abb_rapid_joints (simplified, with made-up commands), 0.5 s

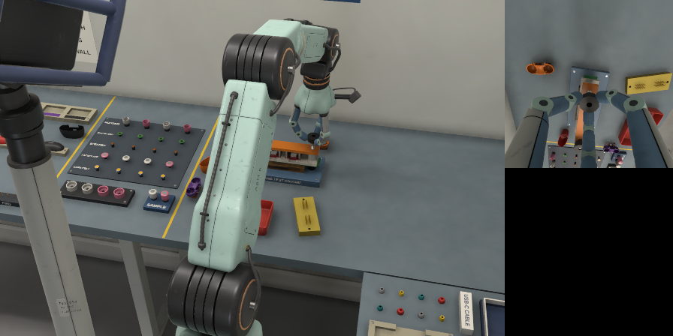R joints 28 31 77 5 63 -169, 496 -267 121, 0 0 -100, -76 65 0, 23, tips 0 -19 146, 18 10 146, -17 9 146. Torso joints 192. Base. Camera -628 -8 1002, 76 -7 -65, -12 -99 -2
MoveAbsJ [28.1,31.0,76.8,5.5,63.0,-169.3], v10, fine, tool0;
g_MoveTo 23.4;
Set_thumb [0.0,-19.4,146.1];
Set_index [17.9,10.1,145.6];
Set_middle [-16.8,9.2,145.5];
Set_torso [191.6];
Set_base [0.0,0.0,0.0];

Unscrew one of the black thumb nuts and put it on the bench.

MoveAbsJ [34.6,32.9,73.0,6.5,65.4,-136.5], v150, fine, tool0;
g_MoveTo 9.6;
Set_thumb [0.0,-11.7,142.2];
Set_index [11.0,3.1,141.6];
Set_middle [-12.5,5.4,143.8];
Set_base [0.1,0.0,0.0];
